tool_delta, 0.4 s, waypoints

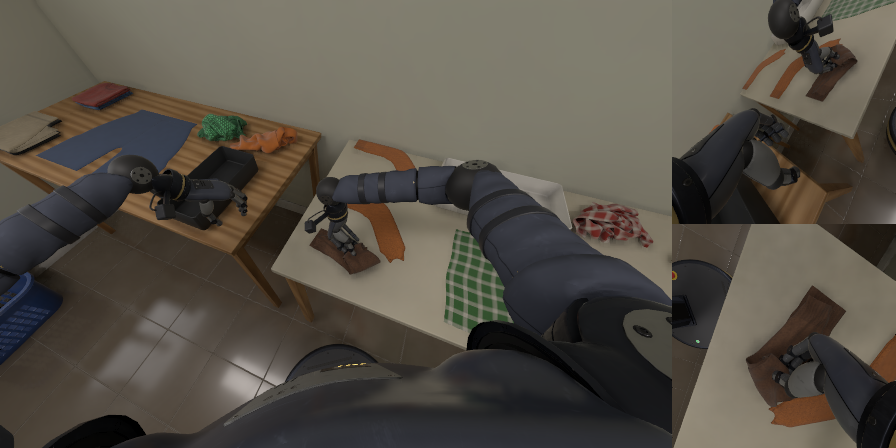R 54 621 330, 66 60 -45, -50 80 34, 0, tips 22 43 123, 23 60 127, 5 52 124, -13 49 122, -27 52 109. L -289 491 369, 0 100 -1, -82 0 -58, 50, tips 15 -14 124, 21 -79 126, 4 -79 125, -13 -79 122, -28 -82 109. Base. Head -12 55. Camera 1468, 0 82 57, 100 0 0

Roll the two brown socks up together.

R504497506500500500500t499534480i496473488m500493496r500501500l500501500 L500500500500500500501t500500500i500500500m500500500l500500500 B500500500
